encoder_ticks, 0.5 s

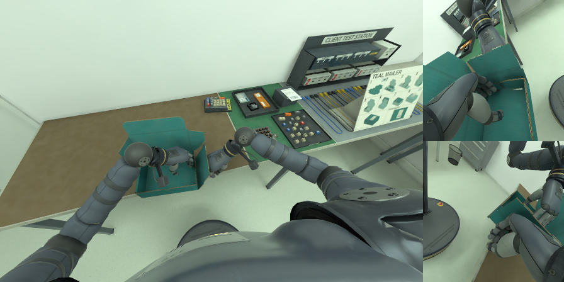R joints 21 42 -43 115 77 -73 -54, 358 -100 836, -1 7 -100, -16 98 7, 5, tips 15 37 125, 21 57 126, 4 57 125, -13 58 121, -27 60 109. L joints 24 27 -43 120 46 -80 -10, 398 31 878, -1 2 -100, -38 93 2, 46, tips 15 -16 124, 21 -77 125, 4 -77 125, -13 -77 121, -27 -80 109. Torso joints 725. Base. Head -15 54. Camera 120 -18 1427, 57 -15 -81, -26 -97 0
2287,2521,1563,3351,2926,1219,1438,5,15,37,125,21,57,126,4,57,125,-13,58,121,-27,60,109,2320,2351,1558,3419,2575,1136,1929,46,15,-16,124,21,-77,125,4,-77,125,-13,-77,121,-27,-80,109,725,0,0,2048,1878,2663

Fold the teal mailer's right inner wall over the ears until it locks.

2270,2526,1576,3331,2964,1240,1395,6,15,37,125,21,57,126,4,57,125,-13,57,121,-28,60,109,2483,2184,1476,3241,2639,1076,1846,46,14,-15,124,21,-77,125,4,-77,125,-13,-78,121,-27,-80,109,725,0,0,2048,1879,2662
